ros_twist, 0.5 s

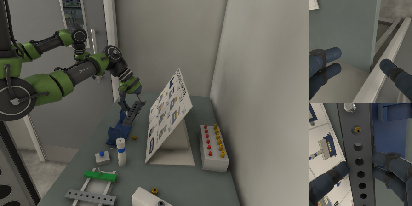R 394 -176 146, 6 0 -100, -66 75 -4, 25, tips 0 -22 145, 12 21 146, -12 21 146. L 386 199 200, 50 -19 -85, -56 67 -48, 50, tips 0 34 146, 12 -33 147, -12 -33 147. Base. Camera 74 -750 533, 53 70 -47, 80 -60 2

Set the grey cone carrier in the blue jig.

right_twist: {linear: {x: -0.004, y: -0.005, z: -0.061}, angular: {x: -0.03, y: 0.01, z: 0.03}}
right_gripper: {position: 0.010}
right_thumb: {thumb_x: 0.000, thumb_y: 0.000, thumb_z: 0.000}
right_index: {index_x: 0.000, index_y: 0.000, index_z: 0.000}
right_middle: {middle_x: 0.000, middle_y: 0.000, middle_z: 0.000}
left_twist: {linear: {x: 0.000, y: 0.000, z: 0.000}, angular: {x: 0.00, y: 0.00, z: 0.00}}
left_gripper: {position: 0.050}
left_thumb: {thumb_x: 0.000, thumb_y: 0.000, thumb_z: 0.000}
left_index: {index_x: 0.000, index_y: 0.000, index_z: 0.000}
left_middle: {middle_x: 0.000, middle_y: 0.000, middle_z: 0.000}
cmd_vel: {linear: {x: 0.000, y: 0.000}, angular: {z: 0.000}}
